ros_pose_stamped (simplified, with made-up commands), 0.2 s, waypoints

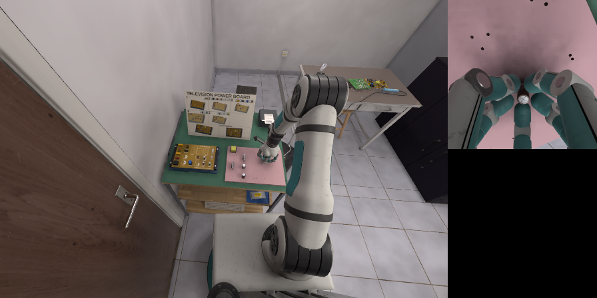R 549 -76 37, 0 0 -100, -9 -100 0, 18, tips 0 -17 147, 16 -5 147, 10 14 147, -10 14 147, -16 -5 146. Base. Camera 16 185 897, 58 -1 -82, -2 -100 0
pose: {position: {x: 0.5490, y: -0.0762, z: 0.0369}, orientation: {x: 0.999, y: -0.047, z: -0.001, w: 0.001}}
gripper: {position: 0.0185}
thumb: {thumb_x: 0.0000, thumb_y: -0.0171, thumb_z: 0.1470}
index: {index_x: 0.0161, index_y: -0.0053, index_z: 0.1468}
middle: {middle_x: 0.0100, middle_y: 0.0139, middle_z: 0.1466}
ring: {ring_x: -0.0102, ring_y: 0.0142, ring_z: 0.1467}
little: {little_x: -0.0165, little_y: -0.0051, little_z: 0.1460}
base: {forward: 0.0000, left: 0.0000, turn_left: 0.000}

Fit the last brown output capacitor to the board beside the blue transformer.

pose: {position: {x: 0.5495, y: -0.0767, z: 0.0374}, orientation: {x: 0.999, y: -0.053, z: -0.002, w: 0.007}}
gripper: {position: 0.0084}
thumb: {thumb_x: 0.0000, thumb_y: -0.0111, thumb_z: 0.1470}
index: {index_x: 0.0110, index_y: -0.0033, index_z: 0.1468}
middle: {middle_x: 0.0070, middle_y: 0.0099, middle_z: 0.1466}
ring: {ring_x: -0.0071, ring_y: 0.0101, ring_z: 0.1467}
little: {little_x: -0.0125, little_y: -0.0041, little_z: 0.1470}
base: {forward: 0.0005, left: 0.0000, turn_left: 0.000}
